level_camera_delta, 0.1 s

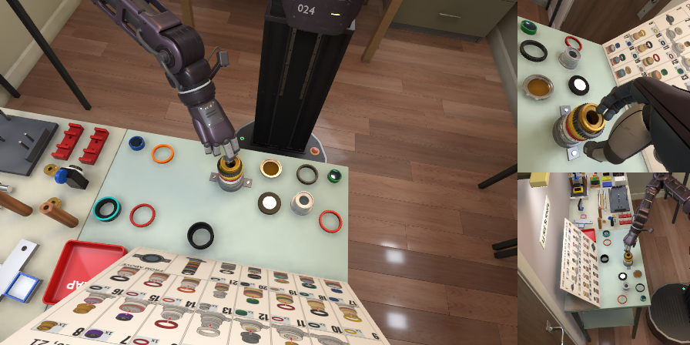R -37 501 312, 0 100 1, 59 1 -81, 36, tips 13 15 104, 20 63 105, 5 64 105, -8 34 55, -18 33 50. Base. Camera 621, 7 89 45, 100 -8 0

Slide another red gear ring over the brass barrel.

R500495500499500499501t500500500i500500500m499501499r500500500l501500500 B500500500
